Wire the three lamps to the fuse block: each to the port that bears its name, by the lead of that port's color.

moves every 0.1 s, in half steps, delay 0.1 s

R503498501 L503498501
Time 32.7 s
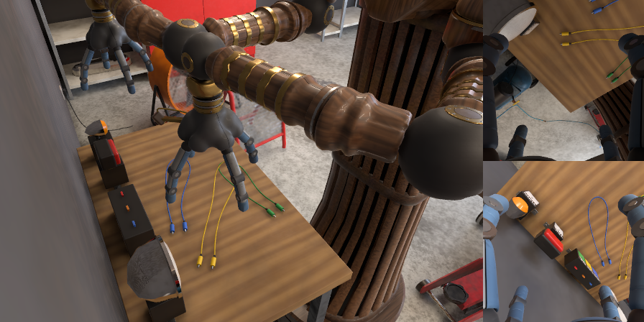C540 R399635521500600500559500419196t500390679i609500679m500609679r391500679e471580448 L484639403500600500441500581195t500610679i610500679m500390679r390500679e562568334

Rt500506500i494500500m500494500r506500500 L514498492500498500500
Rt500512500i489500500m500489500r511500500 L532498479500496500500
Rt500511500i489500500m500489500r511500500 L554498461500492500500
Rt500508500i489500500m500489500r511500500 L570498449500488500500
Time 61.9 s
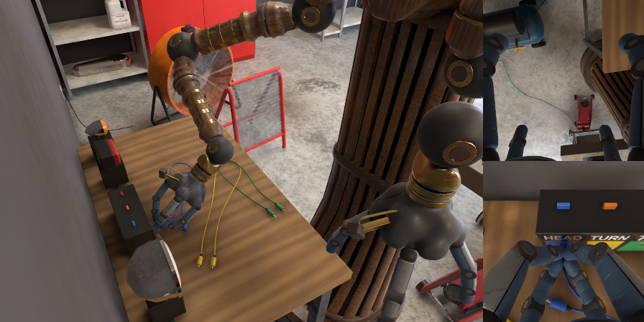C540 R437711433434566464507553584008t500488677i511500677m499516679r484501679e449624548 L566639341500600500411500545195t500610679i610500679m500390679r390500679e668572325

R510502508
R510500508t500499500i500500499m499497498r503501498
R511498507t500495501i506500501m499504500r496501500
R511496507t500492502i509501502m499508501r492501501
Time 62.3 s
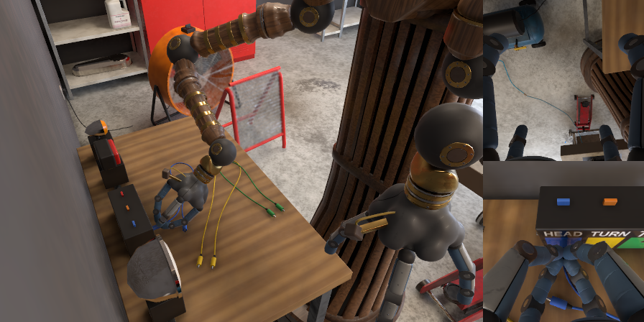C540 R438712434433565464507554584006t500487677i511499677m501512677r488499678e450626549 L565639341501600500411500545195t500610679i610500679m500390679r390500679e668572325

R509492507m499508502r492501501
R511486507m499508502
R518482510i502500501m500503501
R526486517
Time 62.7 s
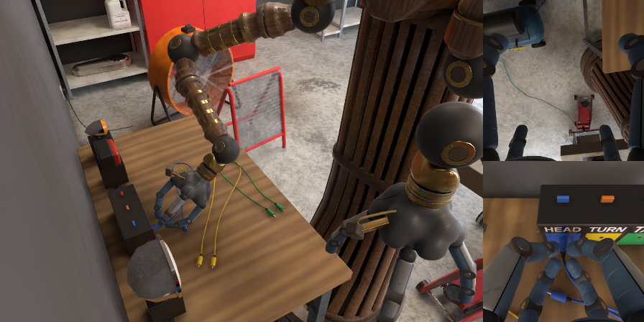C540 R440711435433565464506554584021t500479679i520500678m500520679r480500679e450625550 L565639341501600500411500545195t500610679i610500679m500390679r390500679e668572325

R530490519m500499500e506510510
R522494513e505510509
Re501504502
hold
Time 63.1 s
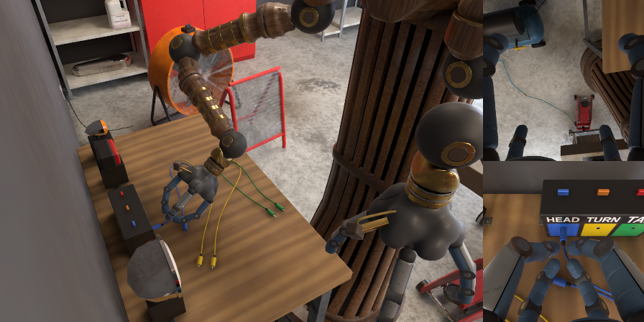C540 R446708438433565464506554584022t500479679i521500679m500521679r479500679e451626552 L565639341501600500411500545195t500610679i610500679m500390679r390500679e668572325

hold
R505486501500494500500
R512472500500486500500
R517472502499478498500
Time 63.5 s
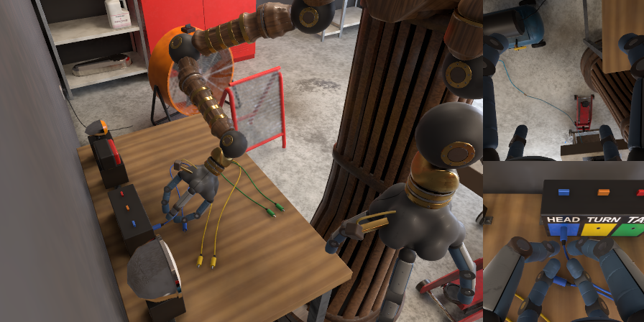C540 R446708438434565463505554584022t500479679i521500679m500521679r479500679e450625552 L565639341501600500411500545195t500610679i610500679m500390679r390500679e668572325

R522480498501472497500
R526486496502468499500
R527492498501466497500
R527496498501464497500
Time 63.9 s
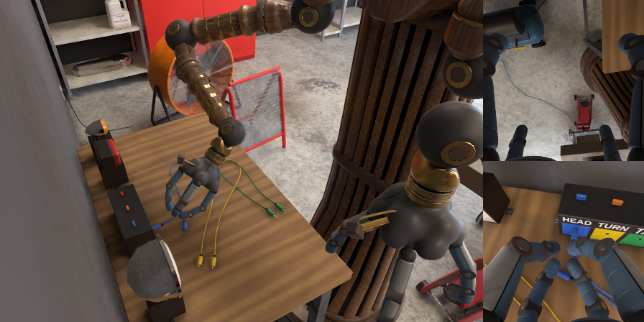C540 R451703437443566451489553584022t500479679i521500679m500521679r479500679e448614556 L565639341501600500411500545195t500610679i610500679m500390679r390500679e668572325

R526498496501464497500
R527500495501464497500
R527504495502464499500e495458508
R526506494502464499500e496462500
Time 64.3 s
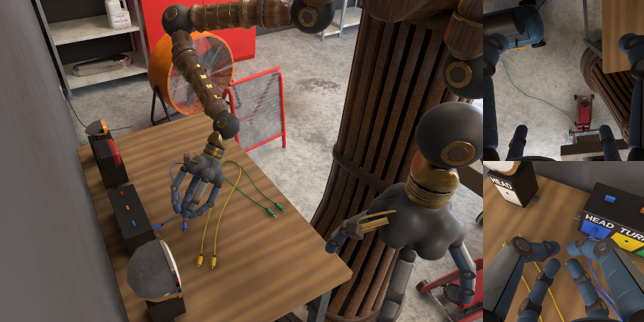C540 R457703435458567438468552579022t500479679i521500679m500521679r479500679e447603559 L565639341501600500411500545195t500610679i610500679m500390679r390500679e668572325

R525508492501464497500e494462494
R525512492501464497500e494468490
R526516489503464498500e492474479
R523522489502466499500e491482477
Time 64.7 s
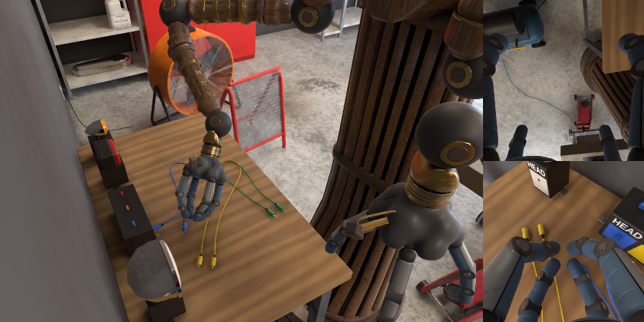C540 R463705433476568430448552568022t500479679i521500679m500521679r479500679e446596559 L565639341501600500411500545195t500610679i610500679m500390679r390500679e668572325

R521528488502470499500e491492473
R515532486502478499500e493508472
R511530487502486499500e496520477
R508520493e496512481
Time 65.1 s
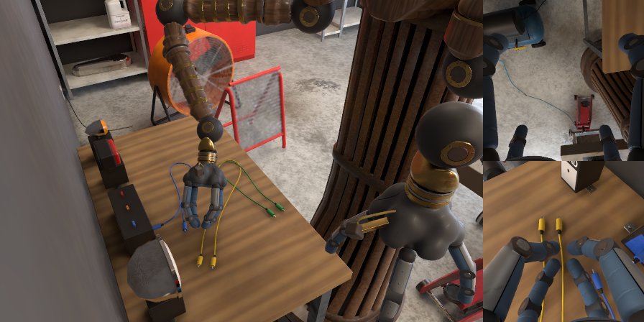C540 R468711430492569428435551556022t500479679i521500679m500521679r479500679e444594554 L565639341501600500411500545195t500610679i610500679m500390679r390500679e668572325

R502506499500498500500e498504492
Re499500498
hold
hold
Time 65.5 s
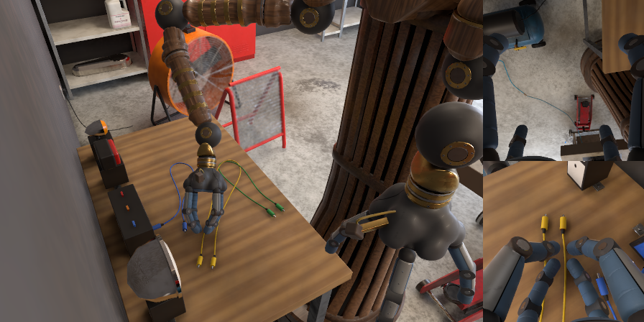C540 R469714428494569428433551554022t500479679i521500679m500521679r479500679e444597552 L565639341501600500411500545195t500610679i610500679m500390679r390500679e668572326

hold
R499508470500502500500
R496514438500504500500
R496518423500504500500
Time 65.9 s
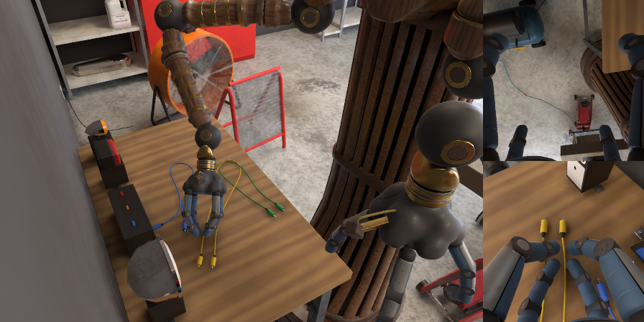C540 R469715424494569428434551555022t500479679i521500679m500521679r479500679e443597550 L565639342501600500411500545195t500610679i610500679m500390679r390500679e668572325

R498516429500504500500
R499518459
R501518490
R502514503
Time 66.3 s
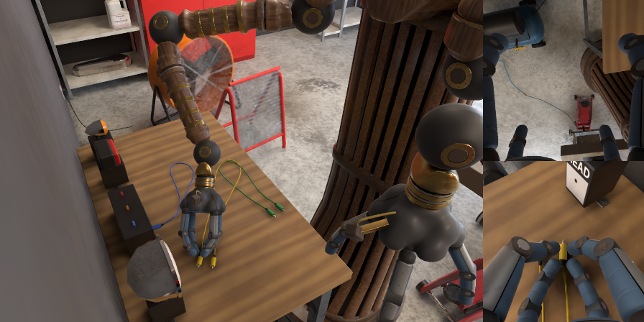C540 R468719411493570429435551556022t500479679i521500679m500521679r479500679e441602535 L565639341501600500411500545195t500610679i610500679m500390679r390500679e668572325

R500510504t500503500i497500500m500497500r502500500
R500510504t500506500i495500500m500495500r505500500
R500512504i494500500m500495500
Rt500502499i498500499m499499499r501501500
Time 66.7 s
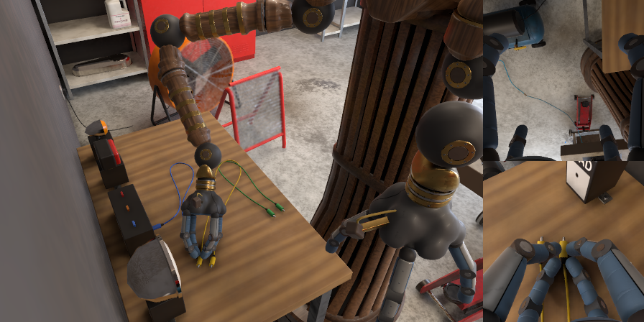C540 R468722412493569428435551556014t500483679i518500679m501517679r483499678e442605535 L565639341501600500411500545195t500610679i610500679m500390679r390500679e668572326

Rt500505498i493500497m499495498r504501498
R501500502t500506497i491500496m498493497r506502497
R501496502i492500496m498493497r506502497
R501490502
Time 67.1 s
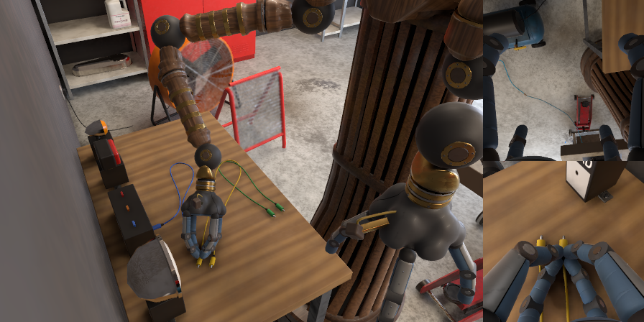C540 R468722412493570429435551556006t500488678i512500677m501513677r486498677e442605535 L565639341501600500411500545195t500610679i610500679m500390679r390500679e668572326

R501486502m499494497r506502497
R501480502t500503498i495500497
R499474503
R499470503
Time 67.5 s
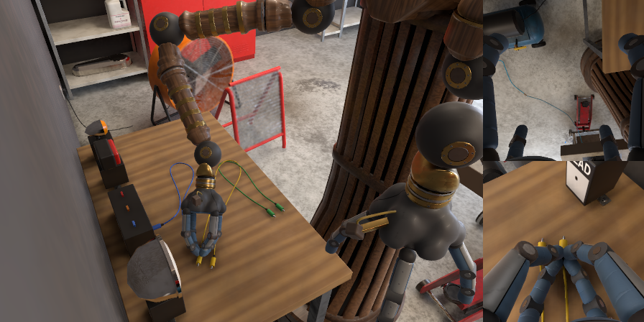C540 R468719412492570429435551556005t500488677i511500677m501513677r487498677e442603535 L565639341501600500411500545195t500610679i610500679m500390679r390500679e668572326

R501472502
R501482502
hold
hold
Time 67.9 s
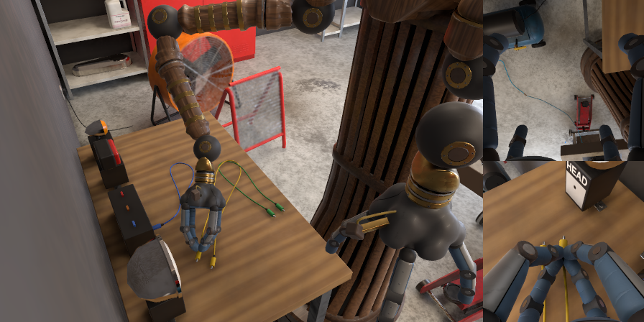C540 R468715412492570429435551556005t500488677i511500677m501513677r487498677e441598535 L565639341501600500411500545195t500610679i610500679m500390679r390500679e668572326

hold
R507488519500504500500
R510480541500508500500e504496542
R495480566500512500500
R476486586498516501500
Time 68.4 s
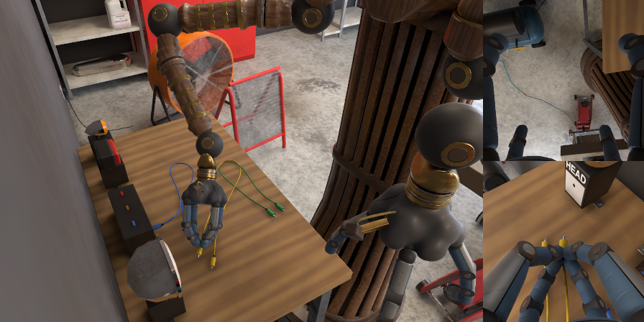C540 R469713416490570429437551558005t500488677i511500677m501513677r487498677e441597539 L565639341501600500411500545195t500610679i610500679m500390679r390500679e668572326

R465490597498520501500
R460494602499520498500
R455496601499520498500e535492602
R454498599500518500500e540494599
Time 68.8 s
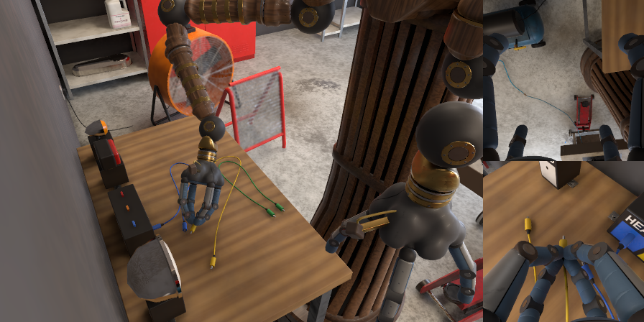C540 R462710436481569430445551566005t500488677i511500677m501513677r487498677e446595560 L565639341500600500411500545195t500610679i610500679m500390679r390500679e668572326

R453498597500518500500e544492595
R452498596500518500500
R450500597500520500500
R450502597500520500500
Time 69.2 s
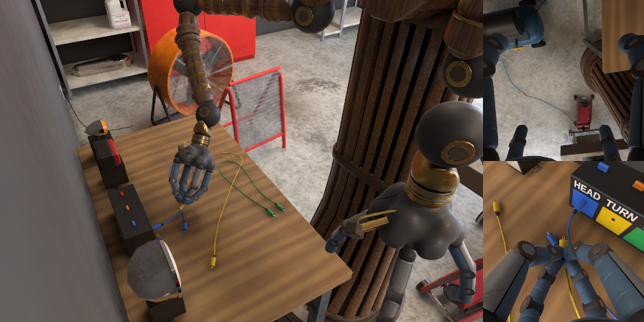C540 R451710457472569434455552573005t500488677i511500677m501513677r487498677e456593582 L565639341501600500411500545195t500610679i610500679m500390679r390500679e668572325

R447500596501518502500e551488570
R447500596501518502500e551490563
R449502595500520500500e552492560
R448502593500520500500e550494554
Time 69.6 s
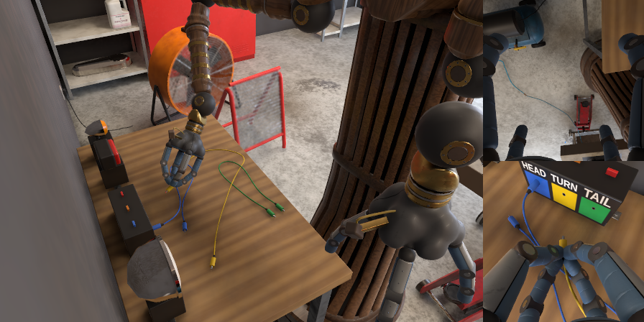C540 R439710478462569439466551579005t500488677i511500677m501513677r487498677e467590598 L565639341501600500411500545195t500610679i610500679m500390679r390500679e668572325

R445500593500518500500
R445500593500518500500
R444502594500518500500
R444502591501518502500
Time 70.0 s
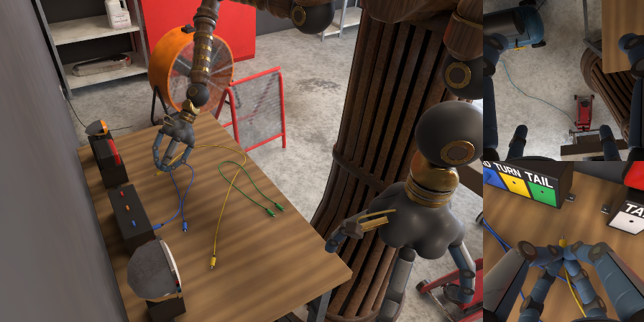C540 R426711499454569444478552583005t500488677i511500677m501513677r487498677e478588609 L565639341501600500411500545195t500610679i610500679m500390679r390500679e668572325

R443502589501518502500
R442502590500520500500e532502523
R439502589500520500500e528502520
R441502588500518500500e524504516
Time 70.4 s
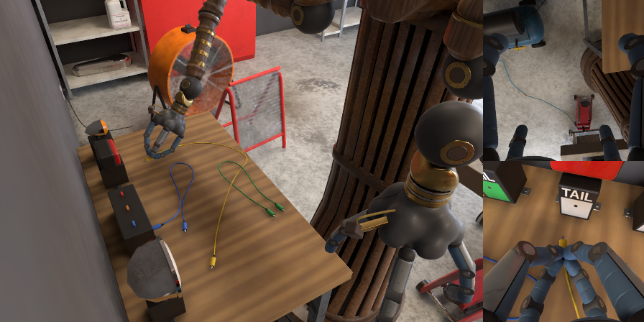C540 R413712519447570451489551585005t500488677i511500677m501513677r487498677e487587616 L565639342501600500411500545195t500610679i610500679m500390679r390500679e668572325

R439502585501518502500
R436502584501518502500
R434502576500518500500
R435502566500516500500
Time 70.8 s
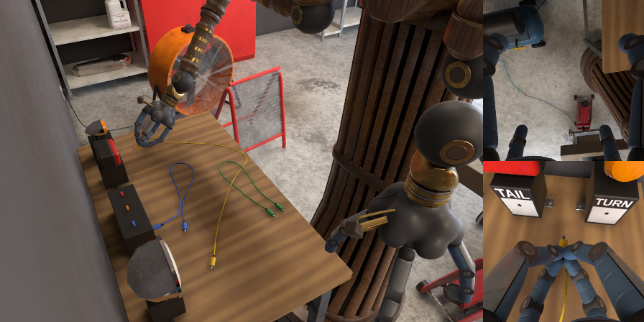C540 R399712538441569459501551586005t500488677i511500677m501513677r487498677e491588619 L565639342501600500411500545195t500610679i610500679m500390679r390500679e668572325

R444500542501512502500
R455498522501508502500
R476498507
hold
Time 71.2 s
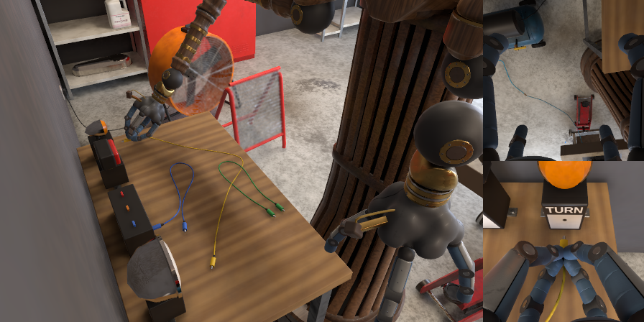C540 R386713548438569464508552585005t500488677i511500677m501513677r487498677e488589617 L565639342501600500411501545195t500610679i610500679m500390679r390500679e668572325

hold
R503496501
hold
hold
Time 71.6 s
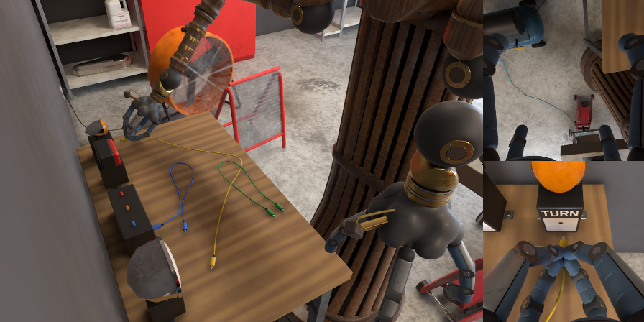C540 R384713549437569465509551585005t500488677i511500677m501513677r487498677e488589617 L565639342501600500411500545195t500610679i610500679m500390679r390500679e668572325

hold
R502498496
hold
hold
R503496501
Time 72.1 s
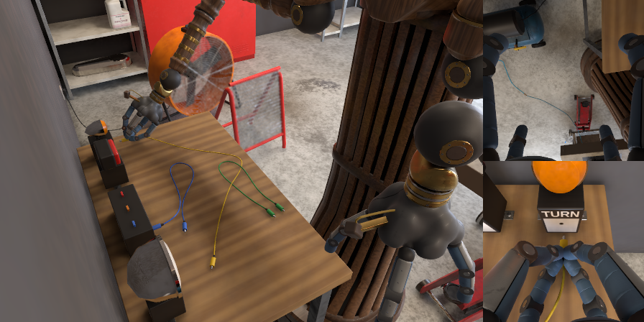C540 R384713548437569465509551585005t500488677i511500677m501513677r487498677e487589616 L565639342501600500411501545195t500610679i610500679m500390679r390500679e668572325

hold
R497496495
R489494486499500505500
R485492483499498505500
R487494489
R489496493
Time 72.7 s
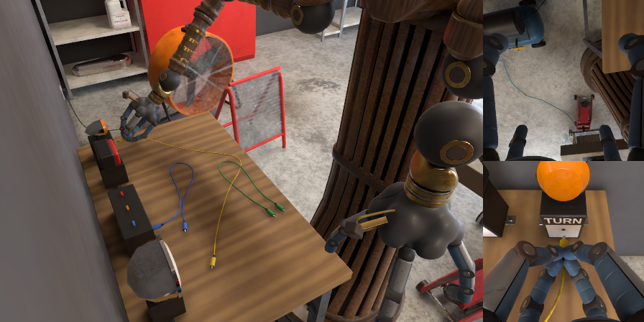C540 R382712546436568464507552585005t500488677i511500677m501513677r487498677e487591616 L565639342501600500411501545195t500610679i610500679m500390679r390500679e668572325

R491498493
R494498494
R495498496
R496498498t500502499i496500498m499495497r504501498
